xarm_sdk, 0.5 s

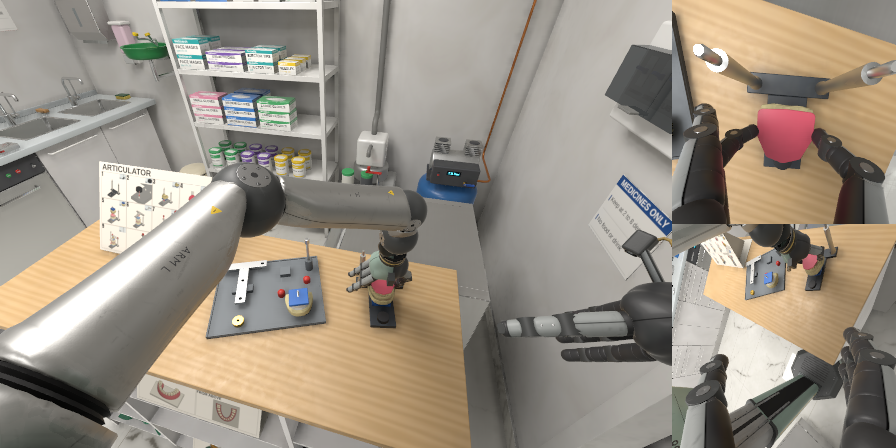R 393 -187 364, 20 64 -74, 42 -74 -52, 126, tips 0 -75 145, 23 74 147, 0 74 147, -23 74 147. L 663 21 87, 27 8 -96, 21 -98 -2, 60, tips 0 41 145, 23 -84 143, 0 -37 147, -23 -88 141. Base. Camera 139 18 696, 76 19 -62, 24 -97 0
right.set_servo_cartesian([392.6, -186.5, 364.3, -144.8, -24.6, 13.3])
right.set_gripper_position(850)
right.move_thumb(0.0, -75.3, 145.1)
right.move_index(23.0, 73.7, 146.7)
right.move_middle(0.0, 73.7, 146.7)
right.move_ring(-23.0, 73.7, 146.7)
left.set_servo_cartesian([663.0, 20.8, 87.3, -178.8, -16.2, 11.5])
left.set_gripper_position(401)
left.move_thumb(0.0, 40.7, 145.0)
left.move_index(23.0, -83.7, 143.3)
left.move_middle(0.0, -36.6, 146.6)
left.move_ring(-23.0, -87.6, 141.0)
base.move(0.0, 0.0, 0.0)

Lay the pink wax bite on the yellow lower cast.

right.set_servo_cartesian([392.5, -186.7, 364.4, -144.8, -24.6, 13.3])
left.set_servo_cartesian([663.6, 18.9, 82.4, -178.1, -16.6, 10.3])
left.set_gripper_position(303)
left.move_thumb(0.0, 30.7, 143.9)
left.move_index(23.0, -88.6, 139.7)
left.move_middle(0.0, -22.2, 144.5)
left.move_ring(-23.0, -88.8, 140.5)
base.move(0.1, 0.0, 0.0)
